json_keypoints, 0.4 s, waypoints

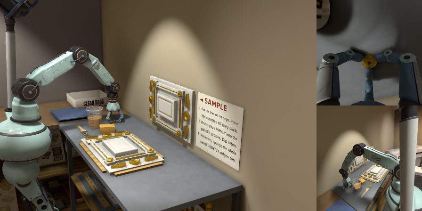R 561 146 1, 0 0 -100, 86 51 0, 30, tips 0 -24 132, 20 11 132, -19 11 133. Base. Camera -225 -1932 755, 46 84 -27, 88 -48 1
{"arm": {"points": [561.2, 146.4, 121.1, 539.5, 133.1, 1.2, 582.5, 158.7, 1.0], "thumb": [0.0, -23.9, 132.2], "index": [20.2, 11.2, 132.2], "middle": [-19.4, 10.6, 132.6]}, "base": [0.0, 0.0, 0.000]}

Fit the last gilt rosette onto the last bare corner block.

{"arm": {"points": [559.2, 138.3, 158.8, 543.0, 129.9, 38.9, 573.4, 147.4, 38.7], "thumb": [0.0, -22.1, 131.3], "index": [15.9, 9.8, 130.2], "middle": [-14.9, 8.6, 130.7]}, "base": [0.0, 0.2, 0.000]}
